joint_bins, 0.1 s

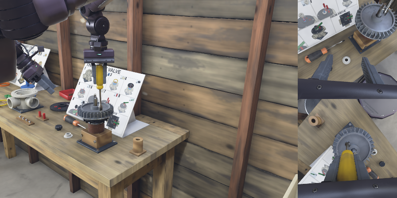R joints 111 22 -115 96 -72 18 120, 491 -85 1084, -1 0 -100, -67 74 0, 26. L joints 22 65 -38 127 -49 -22 -106, 447 135 1025, 44 -47 -77, -73 -68 0, 57. Torso joints 851. Base. Camera -314 -747 1373, 83 45 -33, 49 -87 3

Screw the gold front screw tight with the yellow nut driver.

124 130 134 127 123 124 161 0 128 128 128 128 128 128 128 133 128 128 128 128
